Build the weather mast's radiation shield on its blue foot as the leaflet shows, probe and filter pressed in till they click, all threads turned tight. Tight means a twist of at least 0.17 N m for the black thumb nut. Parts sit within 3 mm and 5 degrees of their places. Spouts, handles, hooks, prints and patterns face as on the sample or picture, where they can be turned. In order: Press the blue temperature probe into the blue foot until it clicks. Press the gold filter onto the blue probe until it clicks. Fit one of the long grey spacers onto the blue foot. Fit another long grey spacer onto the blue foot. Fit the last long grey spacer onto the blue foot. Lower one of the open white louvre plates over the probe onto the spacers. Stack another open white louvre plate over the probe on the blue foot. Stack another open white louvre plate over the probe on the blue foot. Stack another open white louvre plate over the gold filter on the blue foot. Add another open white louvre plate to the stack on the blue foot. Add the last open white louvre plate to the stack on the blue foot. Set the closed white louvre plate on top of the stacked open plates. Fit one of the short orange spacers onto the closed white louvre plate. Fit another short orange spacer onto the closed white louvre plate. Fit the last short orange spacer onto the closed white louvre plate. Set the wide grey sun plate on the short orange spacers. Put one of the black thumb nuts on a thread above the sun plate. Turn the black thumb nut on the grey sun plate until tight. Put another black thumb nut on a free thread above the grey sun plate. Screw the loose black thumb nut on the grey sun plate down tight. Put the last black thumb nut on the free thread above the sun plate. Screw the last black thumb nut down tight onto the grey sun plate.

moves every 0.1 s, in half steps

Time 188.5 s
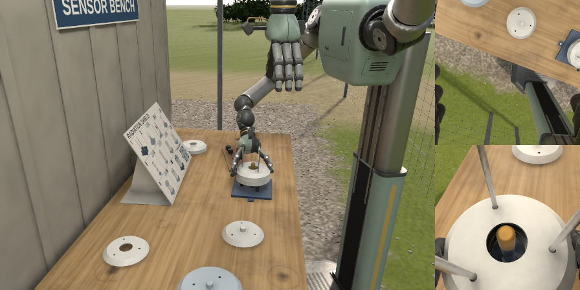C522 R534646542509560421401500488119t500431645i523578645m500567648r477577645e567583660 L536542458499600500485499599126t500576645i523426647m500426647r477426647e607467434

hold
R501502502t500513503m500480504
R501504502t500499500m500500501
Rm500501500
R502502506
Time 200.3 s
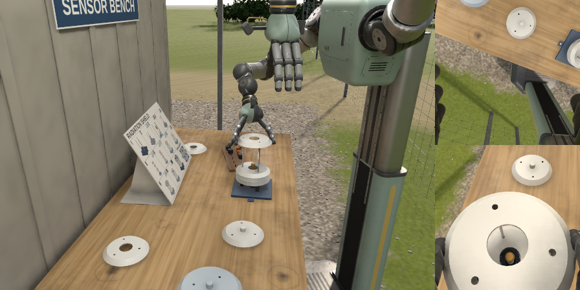C522 R534617542508570429401499488119t500431646i523579645m500568648r477586642e556573662 L536542459499600500485500599126t500576645i523426647m500426647r477426647e607467434

R503510503501502502500
R503506503
R501502502500500500500
R501500502
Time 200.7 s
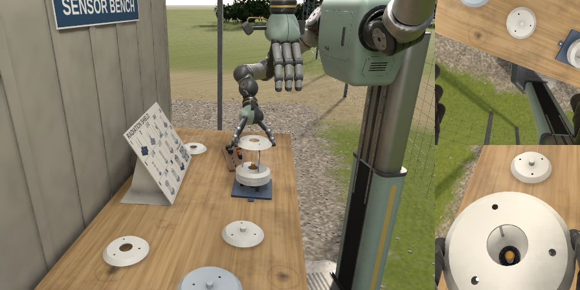C522 R534619542507570429401498489119t500431646i523579645m500568648r477586642e556573662 L536542459499600500485500599126t500576645i523426647m500426647r477426647e607467434

hold
hold
R503508503
R503522503
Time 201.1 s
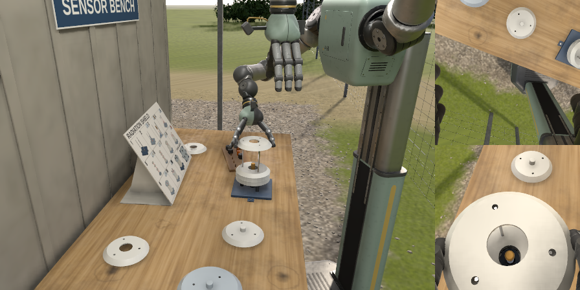C522 R534620542507570429401499489119t500431646i523579645m500568648r477586642e557573662 L536542458499600500485500599126t500576645i523426647m500426647r477426647e607467434

R501542502
R501558502
R501566502
R501564502
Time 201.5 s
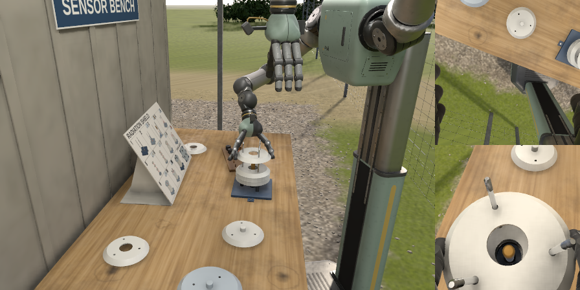C522 R534633542507570429401499489119t500431646i523579645m500568648r477586642e560577661 L536542458499600500485499599126t500576645i523426647m500426647r477426647e607467434

R503554503
R503542503
R503528503
R501516502
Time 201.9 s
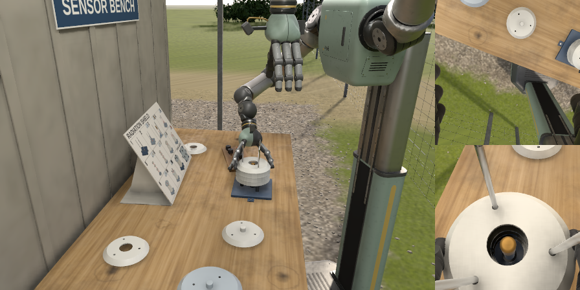C522 R534641542507570429401499489119t500431646i523579645m500568648r477586642e563580660 L536542458499600500485499599126t500576645i523426647m500426647r477426647e607467434

R501506502
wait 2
R501500502t500512503m500480504r500501499
R501502502t500499500m500500501r500501500
Rm500501500
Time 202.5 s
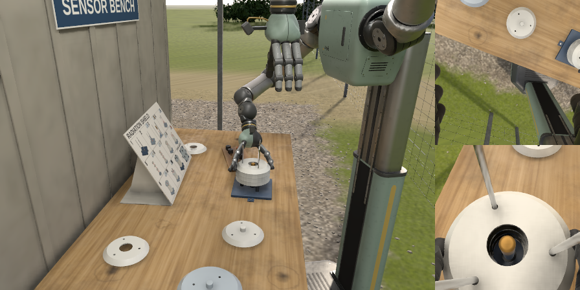C522 R534642542507570429401499489123t500429646i523579645m500570648r477585642e563581660 L536542459499600500485500599126t500576645i523426647m500426647r477426647e607467434

R501502504r500501499
R499498517t500500501m500500501
R498492534t500499501i500502499m500500501
R495486561501502502500t500498501r500502499
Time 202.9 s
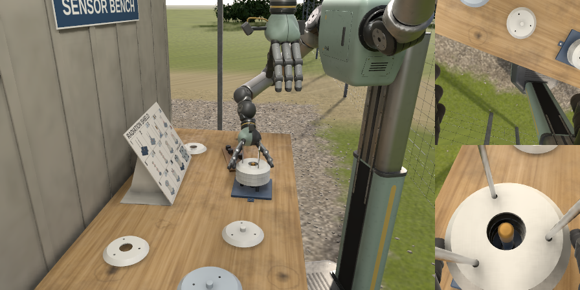C522 R533641547507570429401498489126t500427646i523580645m500571648r477586642e564579662 L536542458499600500485499599126t500576645i523426647m500426647r477426647e607467434

R488484583504504502500e509460556
R471492595511508501500t500499500i500506497m500501500r500505497
R454502596518514503500t500499499i500513492m500502499r500509494
R444510594522518504500i500514492m500502499
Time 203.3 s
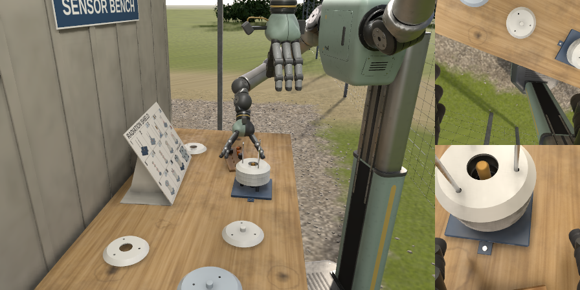C522 R525641568500577437400497497126t500426646i523588640m500572648r477593638e566571673 L536542459499600500485500599126t500576645i523426647m500426647r477426647e607467434

R440512590524518503500i500512491m500502499
R438514590528520502500i500511492m500502499r500504497
R435514589530524500500t500501499i500509493m500500499r500508493
R438514590530524500500t500504499m500496499r500508493
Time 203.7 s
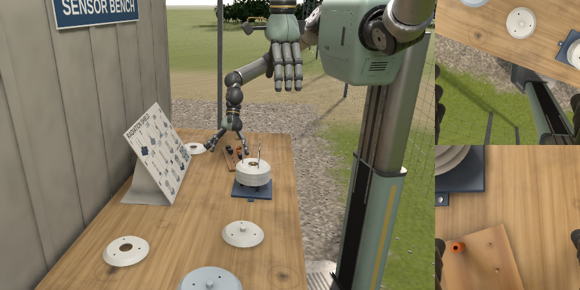C522 R511645587490588454401496512126t500426645i523602630m500573647r477597634e564565677 L536542459499600500485500599126t500576645i523426647m500426647r477426647e607467434

R439512588528524499500t500508500m500492500
R438510590530524498500t500510500m500490500
R438510590531524496500t500511500m500490500e463484482
R438510590530524495500t500509500m500489500e459484478
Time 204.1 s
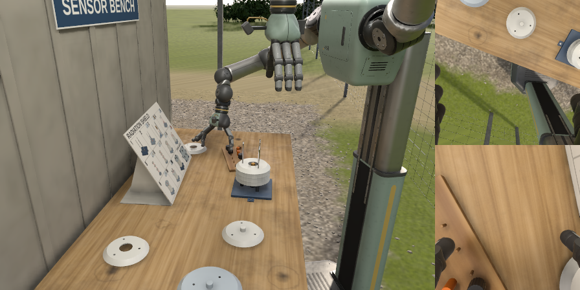C522 R497648608486596477404493529106t500437645i523602630m500561647r477600632e559562676 L536542459499600500485500599126t500576645i523426647m500426647r477426647e607467434

R438510590529524493500t500507500m500490500
R440510590526522493500t500506500m500489500
R442512586524520494500t500506500m500489500
R451516575520516496500t500507499m500489497
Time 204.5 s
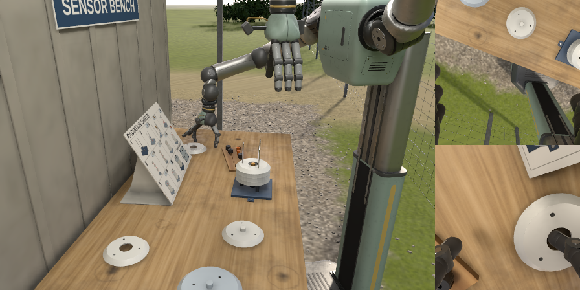C522 R483651627489599498410491542086t500444646i523602630m500548647r477600631e551560670 L536542459499600500485500599126t500576645i523426647m500426647r477426647e607467434

R461520558514514495500t500508500m500489493
R476520537510510496500t500508499m500489488
R490518519507504499500t500508498m500492489
R500510506t500509495m500496493
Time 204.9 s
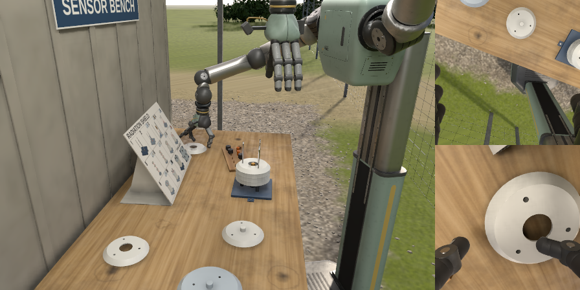C522 R479655634492600505412491547064t500453644i523602630m500534635r477600631e546560664 L536542459499600500485500599126t500576645i523426647m500426647r477426647e607467434

Rt500509492m500497495
Rt500509490
Rt500505493m500499498
Rt500503494
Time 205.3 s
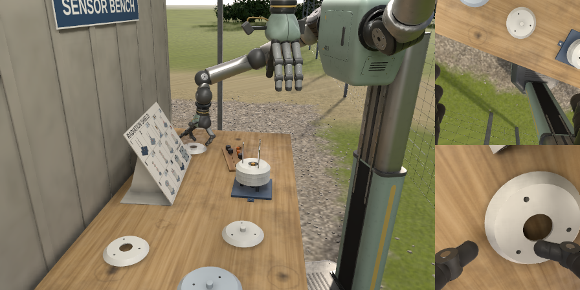C522 R479655634492600505412490546051t500463635i523602630m500532632r477600631e547560664 L536542459499600500485500599126t500576645i523426647m500426647r477426647e607467434

Rt500502496
Rt500503496
Rt500502502i500499500m500494498r500501499
Rt500499502i500500499m500500499r500502498
Rt500500501m500498499
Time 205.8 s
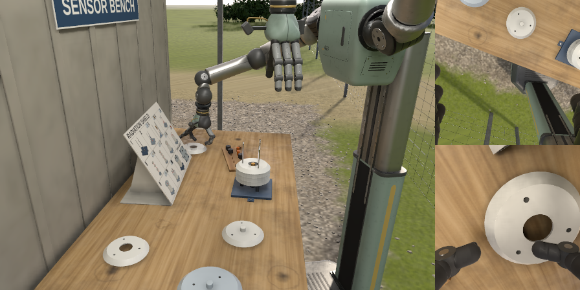C522 R479655634492600505412490546046t500465632i523600632m500530630r477600632e547560664 L536542459499600500485500599126t500576645i523426647m500426647r477426647e607467434

Rt500500498i500502498m500503501r500504497
R501506502t500501497i500502498
R500520503r500503497
R501532502r500501499
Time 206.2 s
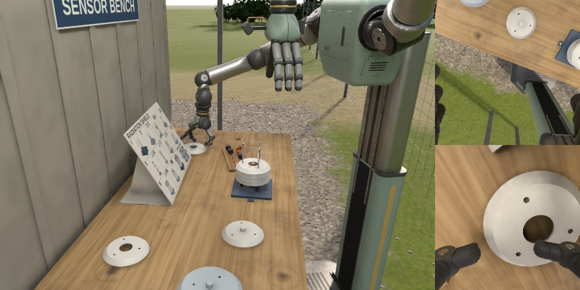C522 R479658635492600505412490547048t500466630i523597634m500532631r477603629e546561664 L536542459499600500485500599126t500576645i523426647m500426647r477426647e607467434

R503538500i500505495
R504534502
R503524500
R503514500
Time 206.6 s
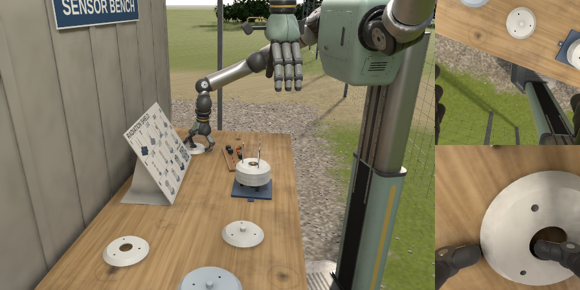C522 R479665635492600505412491546048t500466630i523598634m500532631r477603629e546564661 L536542459499600500485500599126t500576645i523426647m500426647r477426647e607467434

R503504500
hold
hold
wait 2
R500500500t500503499m500497499
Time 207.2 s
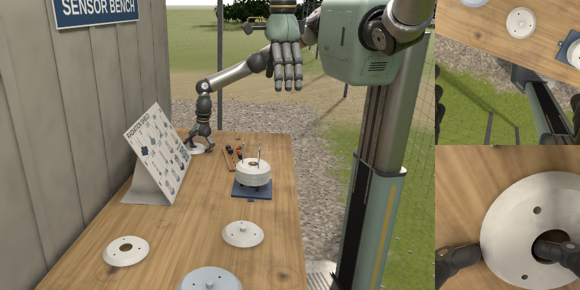C522 R479666635492600505412490546048t500466630i523598633m500532631r477603629e547564661 L536542459499600500485500599126t500576645i523426647m500426647r477426647e607467434

Rt500507499m500493499
R502500499t500510499m500490499
Rt500507500m500495500
Rt500502499m500498499
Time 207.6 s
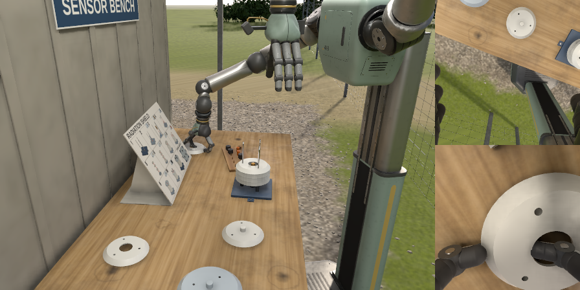C522 R478666635492600505412490546037t500472629i523598633m500527631r477603629e546564660 L536542459499600500485500599126t500576645i523426647m500426647r477426647e607467434

Rt500505498i500502498m500491496r500496504
Rt500508496i500499501m500485493r500494505
Rt500510496i500495504m500483492r500494505
Rt500511496i500494505m500483493r500494505
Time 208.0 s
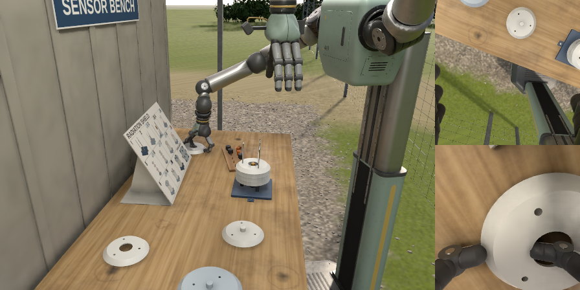C522 R478666635492600505412490546036t500472629i523598633m500526630r477598633e546564660 L536542459499600500485500599126t500576645i523426647m500426647r477426647e607467434

Ri500492506r500494505
R503498500r500494505
R503496500i500492506r500493505
R503494500r500492505
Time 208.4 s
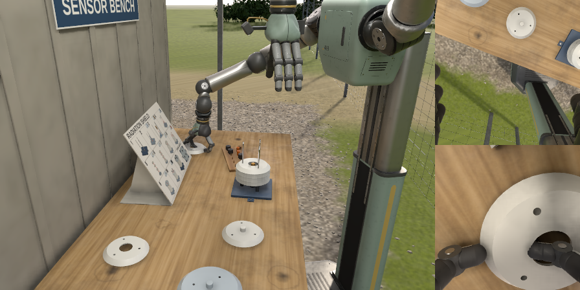C522 R479666634492600505412490546036t500471630i523596635m500525630r477596635e546564660 L536542459499600500485500599126t500576645i523426647m500426647r477426647e607467434

R501490502
R503482500500498500500
R506472498500494500500
R522448489500480500500
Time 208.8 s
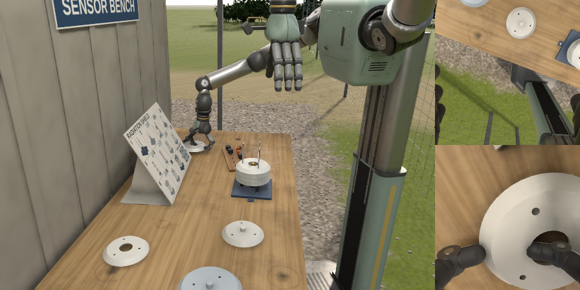C522 R479661634492600504410491543036t500471630i523595635m500524630r477594636e547563662 L536542459499600500485500599126t500576645i523426647m500426647r477426647e607467434

R541426480500466500500e514470546
R556418470500456500500e515466548
R564418457500450500500e510460542
R567424449500442500500e499448533
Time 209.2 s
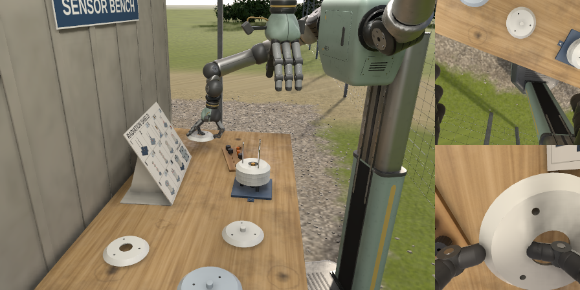C522 R491644626490599501401489510035t500471630i523595635m500524630r477594636e550555673 L536542459499600500485500599126t500576645i523426647m500426647r477426647e607467434

R567430443502438499500e489440523
R568434435500434497500e481438514
R570440431500432497500e474444501
R569444426499428498500e469446490
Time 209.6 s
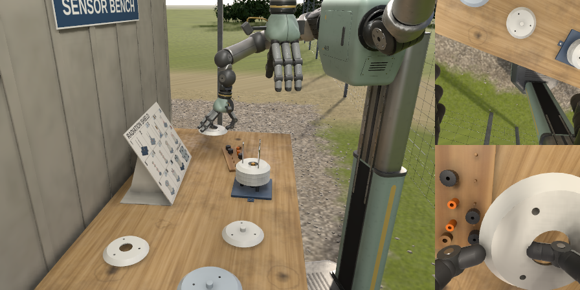C522 R505630613490599497408490462035t500471630i523595635m500524630r477594636e548542677 L536542459499600500485500599126t500576645i523426647m500426647r477426647e607467434

R565448422499428498500e462444478
R564452415500426500500e450438461
R561458412500426500500e443432444
R555462409500426497500t500513494i500493505m500486494r500493504e441432432
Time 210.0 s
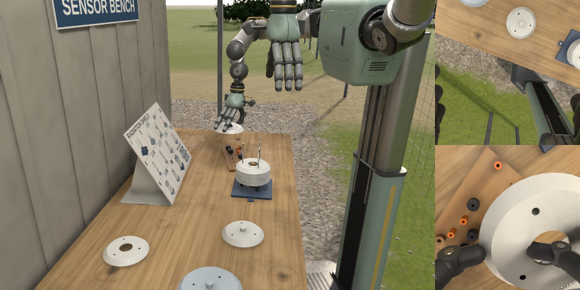C522 R518621594494599492442490419035t500471630i523595635m500524631r477594636e538529670 L536542459499600500485500599126t500576645i523426647m500426647r477426647e607467434

R551464407500426497500e445452423
R549470401500426500500e450472416
R546474401500430500500e452466403
R539476399500434500500e459470395
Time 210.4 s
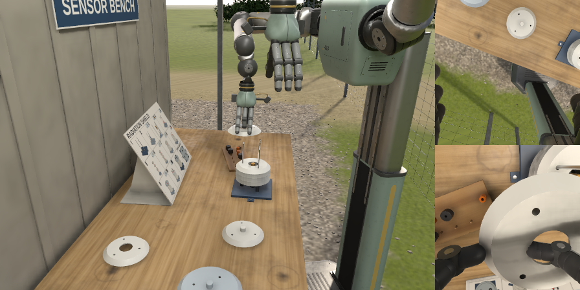C522 R528615573499600491493491401035t500471630i523595636m500524631r477593636e527520651 L536542459499600500485500599126t500576645i523426647m500426647r477426647e607467434

R534480396500434500500e463480391
R528486393499438498500e473490391
R522490398499446498500e481494397
R514494410497456500500e492498409
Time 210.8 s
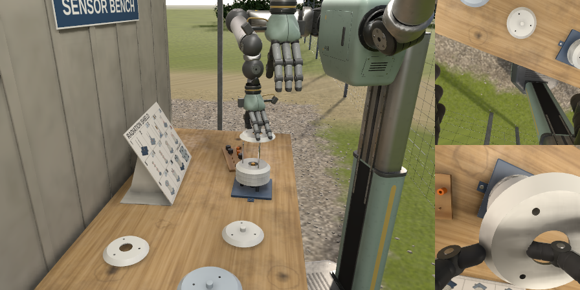C522 R533612550504600492537491407035t500471630i523595636m500524631r477593636e521517627 L536542458499600500485500599126t500576645i523426647m500426647r477426647e607467434

R508496427498464501500e495498425
R503502452498474501500e499500448
R502504475498484501500
R501502492499492498500
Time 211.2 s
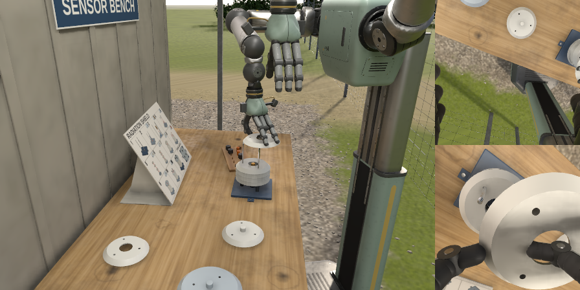C522 R534613540505600492552491415035t500471630i523595636m500524631r477593636e520516615 L536542458499600500485499599126t500576645i523426647m500426647r477426647e607467434

hold
R501498502498500501500
hold
hold
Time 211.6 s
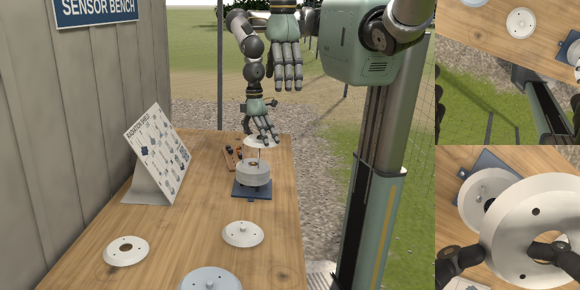C522 R533613540505600491553490416035t500471630i523595636m500524631r477593636e520516615 L536542458499600500485500599126t500576645i523426647m500426647r477426647e607467434

R496500517
R490500531
R481502546
R478506551
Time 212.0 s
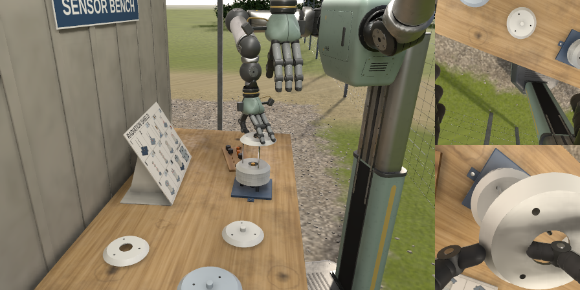C522 R530613547505600491553490415035t500471630i523595636m500524631r477593636e520516620 L536542458499600500485499599126t500576645i523426647m500426647r477426647e607467434

R483508539500498500500
R493508522
R499508508501500502500
R503508503
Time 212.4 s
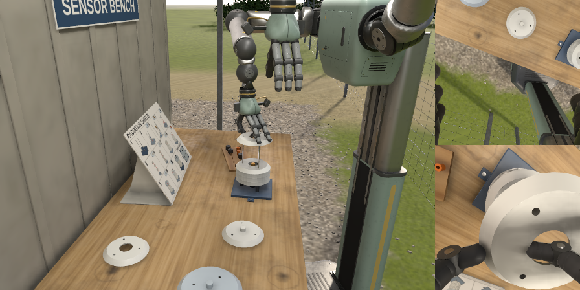C522 R528616551504600492553491416035t500471630i523595636m500524631r477593636e520517625 L536542458499600500485500599126t500576645i523426647m500426647r477426647e607467434

R501508502
R501508502
R503510503
R501510504
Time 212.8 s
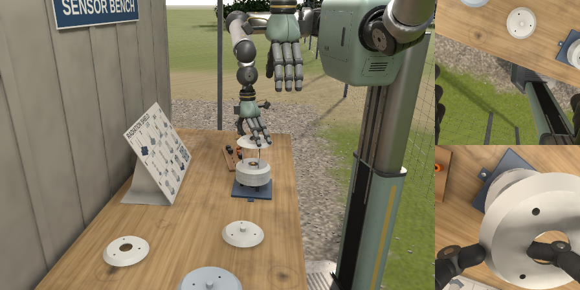C522 R528618551504600492553491416035t500471630i523595636m500524631r477593636e520519625 L536542458499600500485499599126t500576645i523426647m500426647r477426647e607467434

hold
hold
hold
R503512500
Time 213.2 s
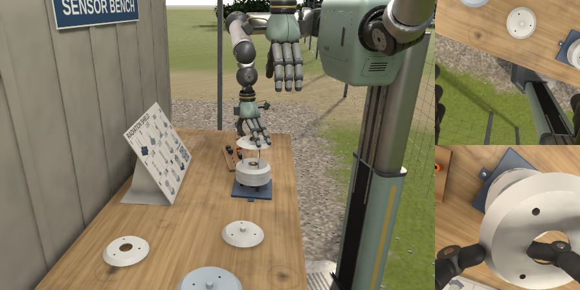C522 R528619551504600492553491416035t500471630i523595636m500524631r477593636e520519625 L536542458499600500485499599126t500576645i523426647m500426647r477426647e607467434

R503528503
R503550503e501524492
R500564503t500514494m500485494r500493504
R501564502
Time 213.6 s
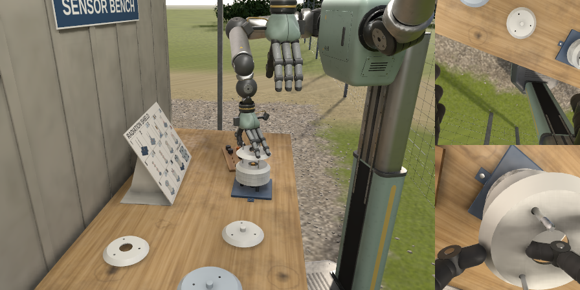C522 R528631551505600492553491416034t500471629i523594636m500524631r477593636e520525623 L536542458499600500485499599126t500576645i523426647m500426647r477426647e607467434

R503554503
R503538503
R503522503
hold
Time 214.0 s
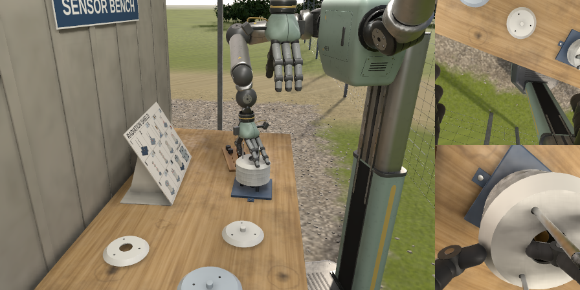C522 R528638551504600492553491416034t500471630i523594637m500524632r477592636e521531622 L536542458499600500485499599126t500576645i523426647m500426647r477426647e607467434

R503500503
hold
hold
R501502502t500507497i500498501m500492496r500497502
R501504502t500501500i500501500m500499500r500501500
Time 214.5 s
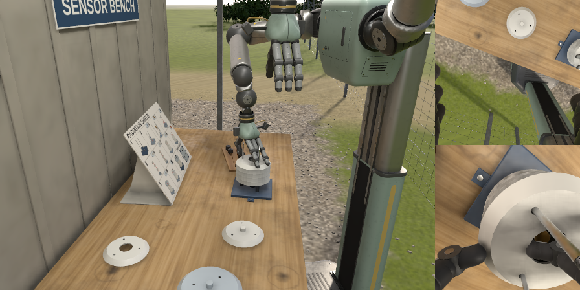C522 R528638551504600492553491416035t500471629i523594636m500524632r477593636e521531622 L536542458499600500485499599126t500576645i523426647m500426647r477426647e607467434

Rt500499500m500501500r500499500
Ri500499501r500499500
Rt500498500m500501500
Rt500498500
Rt500494500m500505499
R501498504t500491503i500502499m500509500r500503498
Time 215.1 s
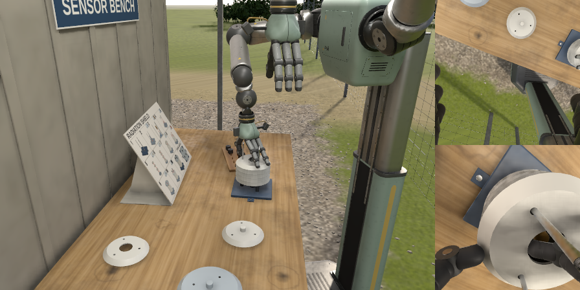C522 R528638550505600492553491416040t500469629i523594636m500528632r477593636e521531622 L536542458499600500485499599126t500576645i523426647m500426647r477426647e607467434

R501488504t500490504i500508493m500507500r500508496
R500472506t500496502i500505496m500500499
R495446507t500499501i500507494m500500499r500506496
R488424511t500502499i500504496r500503498
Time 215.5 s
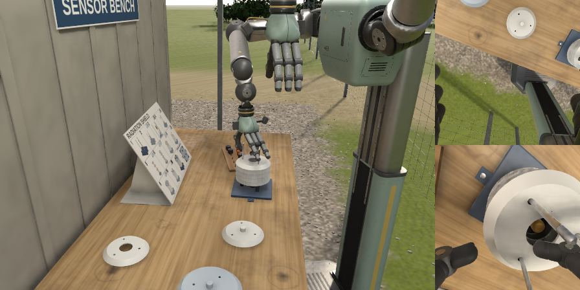C522 R527630551504600492553491416050t500463632i523599632m500531631r477601631e521528623 L536542458499600500485499599126t500576645i523426647m500426647r477426647e607467434

R472416519500504500500t500503498i500504496e497442524
R454418530500514500500i500504497m500501500r500501499
R439432540500534500500i500502498
R429450546499556498500i500504496
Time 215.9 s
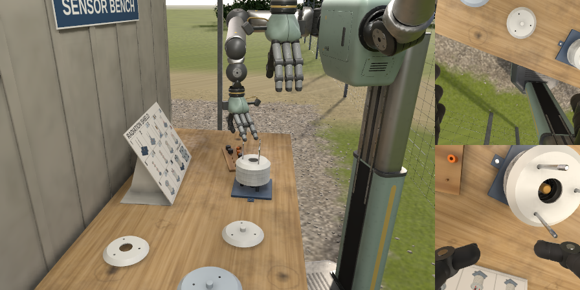C522 R516615558503600491537491408049t500465630i523601631m500532631r477602630e521517631 L536542458499600500485499599126t500576645i523426647m500426647r477426647e607467434

R422476550499568498500i500502498
R423500549500570500500
R438520541502560499500e503516516
R454528530500546500500e501514507
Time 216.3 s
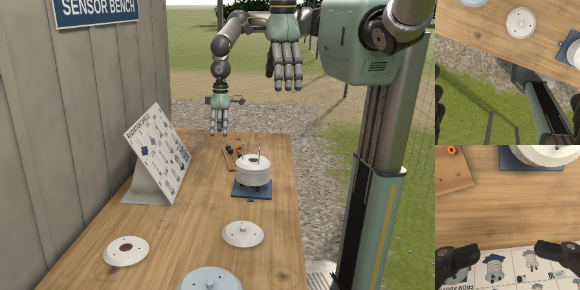C522 R501616567499600491490491401049t500466629i523603629m500532631r477602629e523518639 L536542459499600500485500599126t500576645i523426647m500426647r477426647e607467434

R475526517500528500500e501514502
R489518509500516500500e499518498
R498508504e499510496
R501502504
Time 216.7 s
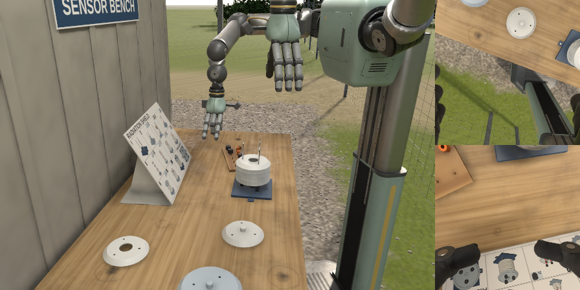C522 R498619568498600491480491403049t500466629i523603629m500532631r477602629e523521640 L536542458499600500485499599126t500576645i523426647m500426647r477426647e607467434

hold
hold
hold
B503505503
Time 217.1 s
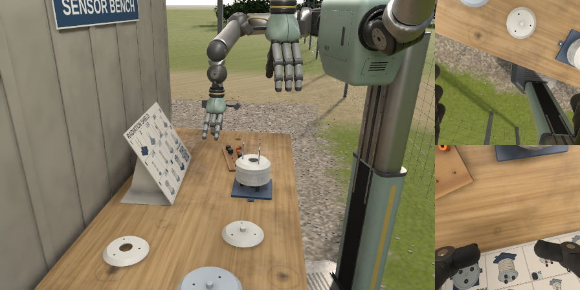C522 R498620568498600491480491402049t500466629i523603629m500532631r477602629e523521640 L536542458499600500485500599126t500576645i523426647m500426647r477426647e607467434

B510513508
B517522514
B523530521
B527537525
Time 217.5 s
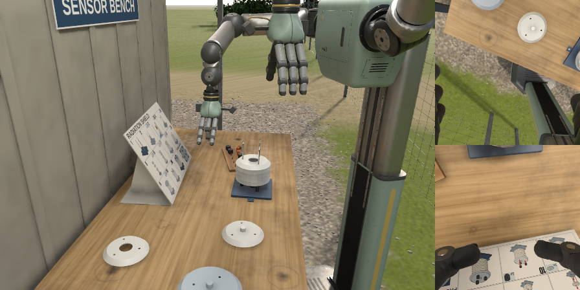C522 R492620551499600490485490402049t500466629i523603629m500532631r477602629e515521626 L535542443499600500480500598126t500576645i523426647m500426647r477426647e607466424

R501498492501500502500 B533545530
B536550532
B537551534
B537553535
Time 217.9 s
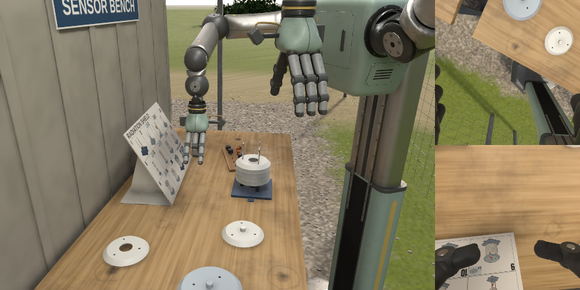C522 R482620512499600491495491401049t500466629i523603629m500532631r477602629e498521591 L536542408499600500470500596126t500576645i523426647m500426647r477426647e609467398

B538553536
B537551534
B535548532
B531543528
